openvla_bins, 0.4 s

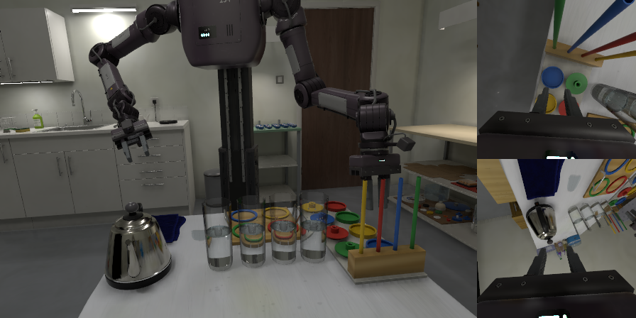R -295 -13 828, 41 67 -62, 91 -36 21, 40. L 335 110 689, 5 100 4, -97 6 -25, 30. Base. Camera 395, -4 -97 -22

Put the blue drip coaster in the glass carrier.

128 128 128 194 236 29 93 139 175 126 158 112 126 70 128 128 128
